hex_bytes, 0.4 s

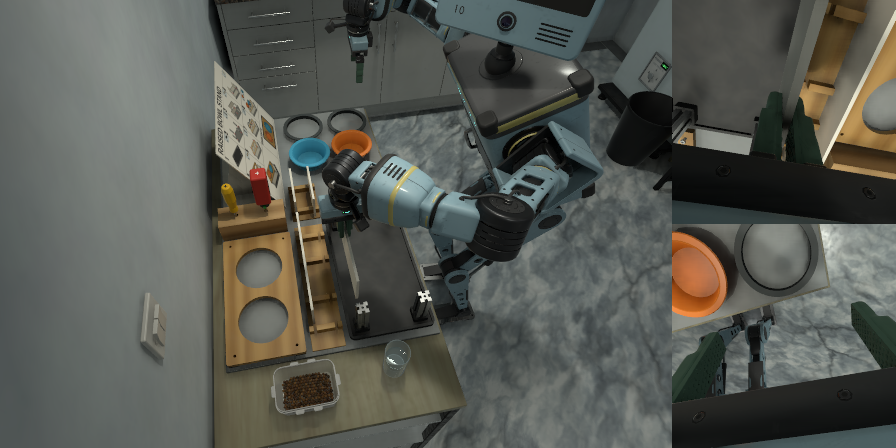R 52 804 1207, -1 100 -1, -11 0 99, 110. L 6 831 580, 0 100 -1, -98 0 -18, 6. Base. Camera 1858, -1 81 59, 100 2 0

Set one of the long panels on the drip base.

80080080080080080000082479D8CE800800800FFF800800800
